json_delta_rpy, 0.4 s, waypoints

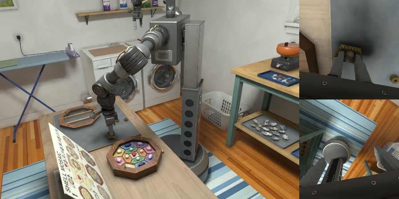R 454 -358 456, 0 0 -100, 0 -100 0, 110. L 214 620 53, 1 0 -100, 64 -77 0, 24. Base. Camera -385 1465 763, 35 -82 -46, -93 -37 -5

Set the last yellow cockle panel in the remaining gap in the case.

{"right": {"position": {"x": -0.4, "y": -0.7, "z": 0.1}}, "left": {"position": {"x": -10.3, "y": 9.1, "z": 41.9}, "rotation": {"roll": 0.2, "pitch": 0.2, "yaw": 31.3}, "grip": 0.00}}
